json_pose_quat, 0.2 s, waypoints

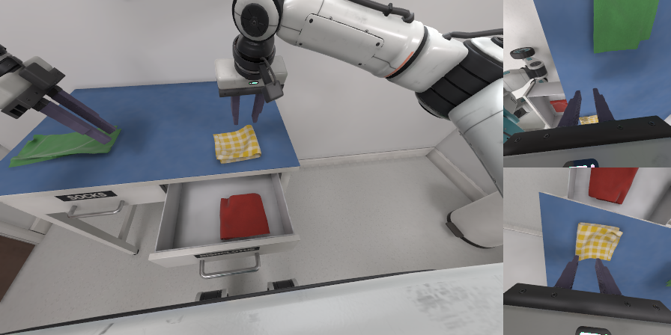R 539 -40 866, 38 6 -92, -10 99 3, 41. L 526 318 859, 3 -42 -91, 100 8 0, 30. Base. Head -7 52. Camera 145 -9 1146, 62 -7 -78, -12 -99 0
{"right": {"position": [0.539, -0.040, 0.866], "rotation": [0.193, -0.048, 0.980, 0.024], "gripper": 0.041}, "left": {"position": [0.526, 0.318, 0.859], "rotation": [0.158, 0.662, 0.717, -0.149], "gripper": 0.030}, "base": [0.000, 0.000, 0.000], "head": [-0.121, 0.900]}

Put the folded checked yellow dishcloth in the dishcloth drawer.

{"right": {"position": [0.540, -0.048, 0.867], "rotation": [0.187, -0.043, 0.981, 0.029]}, "left": {"position": [0.526, 0.317, 0.860]}, "head": [-0.119, 0.901]}
